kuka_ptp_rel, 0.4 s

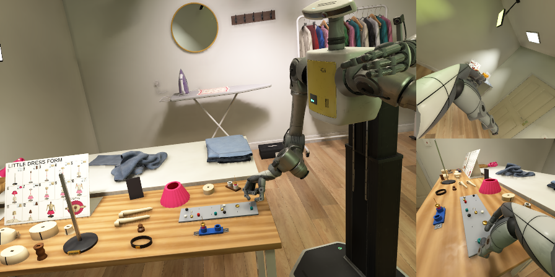R joints 5 12 -66 105 -40 -86 129, 452 2 785, 44 37 -82, 65 -76 0, 8, tips 17 33 122, 18 68 124, 7 47 80, -11 44 71. L joints -35 56 91 140 -114 68 -69, 329 530 1380, 97 -19 -11, -20 -98 -9, 104, tips 9 10 133, 25 -112 135, 6 -113 135, -11 -113 131. Torso joints 784. Base. Camera 800 1211 1481, -15 -94 -30, -97 20 -13

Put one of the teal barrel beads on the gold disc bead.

R: PTP_REL {A1 -0.31, A2 -0.06, A3 -0.14, A4 -0.39, A5 -0.69, A6 0.09, A7 0.66}
R: GRIP(8.6)
